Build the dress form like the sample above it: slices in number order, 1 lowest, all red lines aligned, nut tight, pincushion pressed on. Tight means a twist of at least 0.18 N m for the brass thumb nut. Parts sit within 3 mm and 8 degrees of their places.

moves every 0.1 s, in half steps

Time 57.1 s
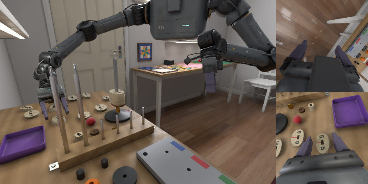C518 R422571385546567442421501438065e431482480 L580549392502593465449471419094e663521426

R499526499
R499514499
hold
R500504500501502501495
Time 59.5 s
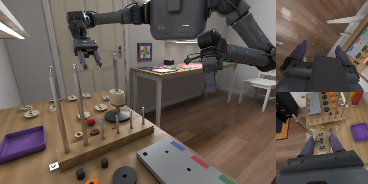C518 R461520400542567439417500444052e422461515 L580549392502593465449471419094e663521426

R570426526500502500500
R562434522
R551446519500502500500
R533464512
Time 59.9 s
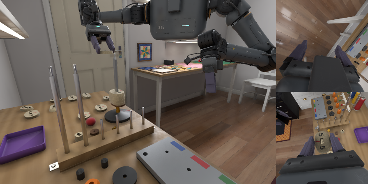C518 R474506405540567438416499445052e422458519 L580549392502593465449471419094e663521426

R517482505
R507492501
hold
hold
hold
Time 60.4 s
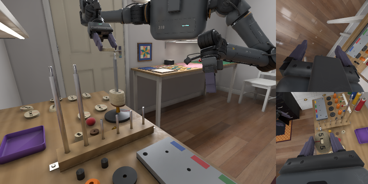C518 R475505405540567438416500445052e422457519 L580549392502593465449471419094e663521426

R521502470e497494463
R540502442e498500422
R539500437500500500500e499502424
R529502456
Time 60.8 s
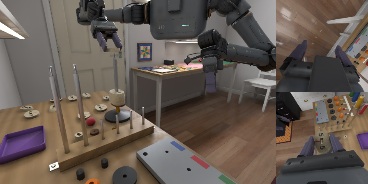C518 R483505394541567438417500445051e422457506 L580549391503593464449470419094e663520426

R514504480
R503504497
R499512501
R500520500
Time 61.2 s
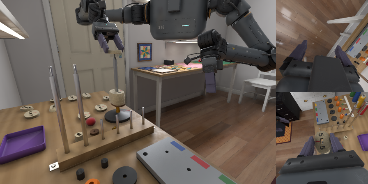C518 R483507393541567438417500445052e422457503 L580549392502593465449471419094e663521426

R500526500
R500530500
R500536500
R500540500
